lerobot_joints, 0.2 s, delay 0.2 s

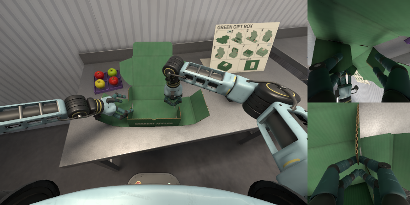R joints 74 25 -83 87 -108 96 -21, 494 -102 61, 1 -13 -99, -14 -98 13, 0, tips 19 -6 129, 19 6 129, -19 5 130, -19 -5 130. L joints 89 72 -118 125 -121 19 95, 459 146 70, 47 -58 -66, 85 51 16, 71, tips 19 44 131, 19 -43 131, -19 -43 131, -19 43 131. Torso joints 671. Base. Head 0 54. Camera 125 2 561, 59 0 -81, 0 -100 0
{"right_j1.pos": 74.3, "right_j2.pos": 25.1, "right_j3.pos": -83.3, "right_j4.pos": 87.2, "right_j5.pos": -108.3, "right_j6.pos": 95.5, "right_j7.pos": -20.7, "right_grip.pos": 0, "right_thumb_x.pos": 18.7, "right_thumb_y.pos": -6.3, "right_thumb_z.pos": 128.7, "right_index_x.pos": 18.6, "right_index_y.pos": 5.9, "right_index_z.pos": 128.8, "right_middle_x.pos": -18.6, "right_middle_y.pos": 4.6, "right_middle_z.pos": 130.3, "right_ring_x.pos": -18.6, "right_ring_y.pos": -4.7, "right_ring_z.pos": 129.9, "left_j1.pos": 89.5, "left_j2.pos": 72.0, "left_j3.pos": -118.4, "left_j4.pos": 124.9, "left_j5.pos": -121.5, "left_j6.pos": 18.8, "left_j7.pos": 94.5, "left_grip.pos": 63, "left_thumb_x.pos": 18.6, "left_thumb_y.pos": 43.7, "left_thumb_z.pos": 130.8, "left_index_x.pos": 18.6, "left_index_y.pos": -43.2, "left_index_z.pos": 131.1, "left_middle_x.pos": -18.6, "left_middle_y.pos": -43.5, "left_middle_z.pos": 131.1, "left_ring_x.pos": -18.6, "left_ring_y.pos": 43.3, "left_ring_z.pos": 131.0, "t1.pos": 670.7, "forward.pos": 0.0, "left.pos": 0.0, "turn_left.pos": 0.0, "pan.pos": 0.1, "tilt.pos": 54.1}

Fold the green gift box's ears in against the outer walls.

{"right_j1.pos": 70.4, "right_j2.pos": 23.2, "right_j3.pos": -83.7, "right_j4.pos": 88.1, "right_j5.pos": -111.2, "right_j6.pos": 93.6, "right_j7.pos": -1.3, "right_grip.pos": 0, "right_thumb_x.pos": 18.5, "right_thumb_y.pos": 15.9, "right_thumb_z.pos": 114.8, "right_index_x.pos": 18.6, "right_index_y.pos": -26.5, "right_index_z.pos": 104.9, "right_middle_x.pos": -18.6, "right_middle_y.pos": -31.3, "right_middle_z.pos": 100.8, "right_ring_x.pos": -18.6, "right_ring_y.pos": 30.8, "right_ring_z.pos": 101.6, "left_j1.pos": 89.0, "left_j2.pos": 72.1, "left_j3.pos": -118.3, "left_j4.pos": 124.9, "left_j5.pos": -122.7, "left_j6.pos": 18.5, "left_j7.pos": 94.8, "left_grip.pos": 69, "left_thumb_x.pos": 18.6, "left_thumb_y.pos": 43.9, "left_thumb_z.pos": 130.8, "left_index_x.pos": 18.6, "left_index_y.pos": -50.2, "left_index_z.pos": 131.1, "left_middle_x.pos": -18.6, "left_middle_y.pos": -43.7, "left_middle_z.pos": 131.6, "left_ring_x.pos": -18.6, "left_ring_y.pos": 43.7, "left_ring_z.pos": 131.0, "t1.pos": 670.2, "forward.pos": 0.0, "left.pos": -0.1, "turn_left.pos": 0.0, "pan.pos": 0.2, "tilt.pos": 54.1}
